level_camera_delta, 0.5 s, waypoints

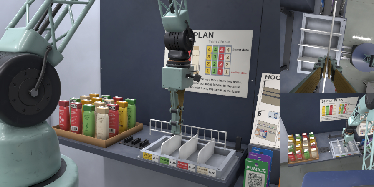R 147 325 1040, 1 100 2, -51 2 -86, 3. Base. Camera 453, 0 18 98, 100 -2 0

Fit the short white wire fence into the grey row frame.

R468535448498500501497 B500500500
